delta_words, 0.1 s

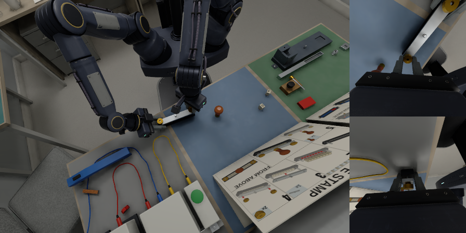R -140 686 258, 61 76 22, -34 0 94, 32. L -6 650 308, 0 100 0, -76 0 65, 23. Camera 705, -11 92 38, 99 12 0

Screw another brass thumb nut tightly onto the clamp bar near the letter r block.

R right 0 tipaway 0 close 10 L near 1 cw 26 close 12
